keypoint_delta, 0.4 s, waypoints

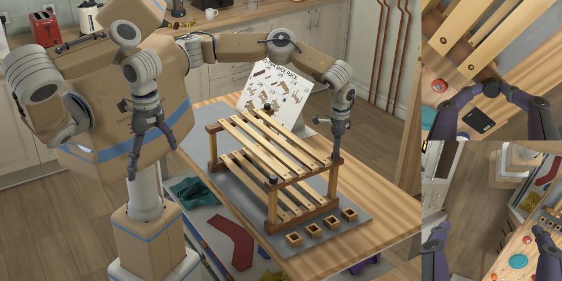R -168 635 943, 0 100 0, 59 0 81, 126, tips 0 -74 146, 0 74 147. L 380 920 1357, 0 100 0, 22 0 98, 21, tips 0 19 145, 0 -19 146. Base. Camera 1161, -3 53 85, 100 5 0

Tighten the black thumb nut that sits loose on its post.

R500500500i500500500 L500500500513499472486499527t500485494i500524490 B500500500
